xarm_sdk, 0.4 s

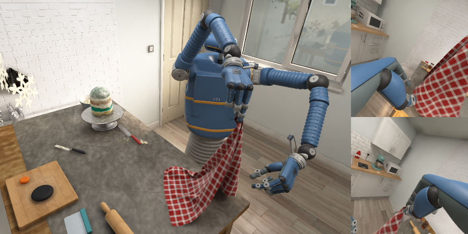R 825 -6 504, 38 0 -93, 93 0 38, 0, tips 27 62 199, 30 86 201, 11 72 101, -19 69 90. L 822 149 139, -9 -86 -50, -100 9 1, 19, tips 27 -43 198, 28 -107 199, 11 -69 120, -18 -65 107. Camera 1649 -242 960, -86 -3 -50, -6 100 5
right.set_servo_cartesian([825.2, -6.3, 503.9, 158.0, -0.1, 89.8])
right.set_gripper_position(0)
right.move_thumb(26.6, 61.6, 199.5)
right.move_index(30.4, 86.0, 201.0)
right.move_middle(11.1, 72.2, 101.1)
right.move_ring(-18.5, 69.3, 90.0)
left.set_servo_cartesian([821.5, 148.9, 139.3, 179.1, -59.8, -94.7])
left.set_gripper_position(106)
left.move_thumb(26.8, -43.0, 197.9)
left.move_index(27.8, -106.8, 199.5)
left.move_middle(11.0, -69.4, 119.7)
left.move_ring(-18.5, -64.7, 106.7)

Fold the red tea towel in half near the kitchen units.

right.set_servo_cartesian([825.0, -6.2, 504.1, 158.0, -0.1, 89.8])
right.move_thumb(28.6, 91.3, 188.3)
right.move_index(34.9, 58.9, 190.4)
right.move_middle(11.2, 71.9, 101.4)
left.set_servo_cartesian([821.5, 148.8, 139.4, 179.1, -59.8, -94.7])
left.set_gripper_position(108)
left.move_thumb(26.8, -42.6, 197.8)
left.move_index(27.5, -106.5, 199.4)
left.move_middle(10.9, -69.6, 120.0)
left.move_ring(-18.4, -64.7, 106.8)
